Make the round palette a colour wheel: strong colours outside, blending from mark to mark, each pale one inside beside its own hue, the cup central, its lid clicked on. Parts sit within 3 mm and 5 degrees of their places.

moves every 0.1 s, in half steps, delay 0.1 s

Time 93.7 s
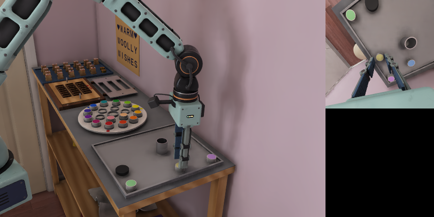C526 R517631436500600500476500597036e446510432

R500512500
R500522500
R500520500
R500512500501500498480
R498506499501496498500
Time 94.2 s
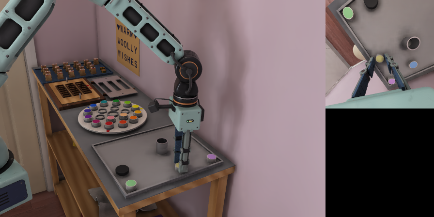C526 R517635436500600500476500597036e448511433

R500502500500494500500
hold
hold
R498492499
R497482501
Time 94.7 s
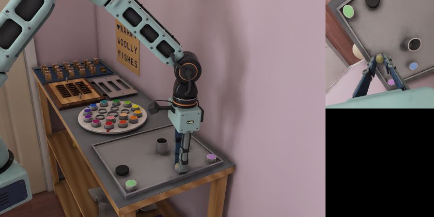C526 R517635436500600500473500596026e448511433

R493462512500498500500
R487446527500496500500
R474448547500494500500
R462462564500494500500
R457482577499492502500
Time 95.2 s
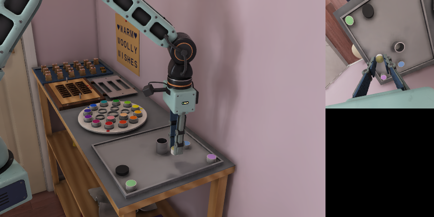C526 R513624444501600500470500595026e441506432

R454494584499490502500
R452500590500490500500
R452500588502492501500
R452500588502492501500
R453500586502490501500
